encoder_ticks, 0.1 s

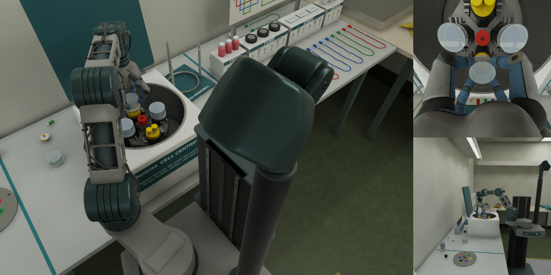R joints 78 45 29 77 1 74 -79, -150 -533 252, 0 0 -100, 71 -70 0, 50, tips 0 -34 157, 34 0 157, 0 35 157, -34 0 157. Torso joints 592. Base. Camera 160 301 1053, -39 -50 -77, -78 62 -1
2933,2565,2375,2924,2055,2891,1144,50,0,-34,157,34,0,157,0,35,157,-34,0,157,592,0,0,2048

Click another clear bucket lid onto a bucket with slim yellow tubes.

2932,2570,2377,2932,2054,2880,1141,35,0,-13,148,3,0,142,1,3,142,-4,0,143,592,0,0,2048
